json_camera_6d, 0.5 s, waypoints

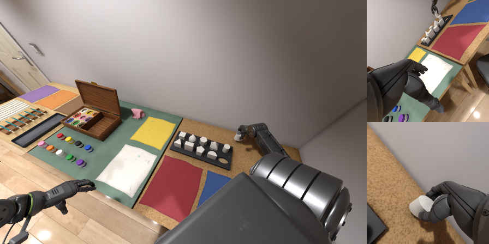R 375 90 809, 0 69 73, 15 -72 68, 26, tips 12 18 105, 20 58 105, 5 57 105, -8 34 48, -18 34 44. L -389 290 460, 0 69 72, -60 58 -55, 81, tips 13 10 103, 18 -89 104, 3 -90 105, -11 -90 102, -24 -88 86. Base. Camera 1495, 0 -69 -72
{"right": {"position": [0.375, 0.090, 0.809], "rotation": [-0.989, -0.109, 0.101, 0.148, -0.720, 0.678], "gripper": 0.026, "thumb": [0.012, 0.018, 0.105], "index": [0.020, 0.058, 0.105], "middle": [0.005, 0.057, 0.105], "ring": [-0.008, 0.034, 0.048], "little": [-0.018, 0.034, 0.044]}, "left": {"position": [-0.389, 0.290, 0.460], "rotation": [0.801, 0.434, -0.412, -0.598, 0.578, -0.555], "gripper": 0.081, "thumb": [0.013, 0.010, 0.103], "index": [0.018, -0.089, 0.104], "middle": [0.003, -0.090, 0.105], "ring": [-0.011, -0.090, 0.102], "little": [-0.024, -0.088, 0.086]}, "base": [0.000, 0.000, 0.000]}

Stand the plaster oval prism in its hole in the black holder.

{"right": {"position": [0.355, 0.160, 0.738], "rotation": [-0.972, -0.169, 0.161, 0.234, -0.709, 0.665], "gripper": 0.012, "thumb": [0.014, 0.034, 0.101], "index": [0.019, 0.050, 0.103], "middle": [0.005, 0.051, 0.102], "ring": [-0.008, 0.034, 0.047], "little": [-0.018, 0.035, 0.043]}, "left": {"position": [-0.389, 0.290, 0.459], "rotation": [0.801, 0.434, -0.412, -0.598, 0.579, -0.554], "gripper": 0.081, "thumb": [0.013, 0.010, 0.103], "index": [0.018, -0.089, 0.104], "middle": [0.003, -0.089, 0.105], "ring": [-0.011, -0.090, 0.102], "little": [-0.024, -0.088, 0.086]}, "base": [0.000, 0.000, 0.000]}
